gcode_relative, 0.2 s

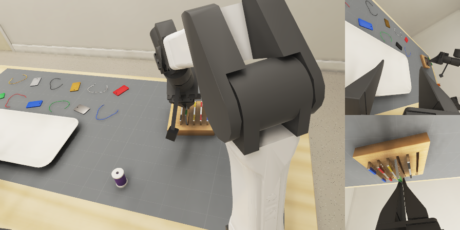R 436 -141 63, 59 0 -81, -4 100 -3, 3. L 301 375 120, 76 -57 -30, -28 -71 65, 75. Camera -74 -237 527, 70 19 -69, 16 -98 -11

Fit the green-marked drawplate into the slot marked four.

T1 G91 G1 X-0.7 Y-1.4 Z-5.7 A-0.1 B-0.4 C-0.1 S0.0
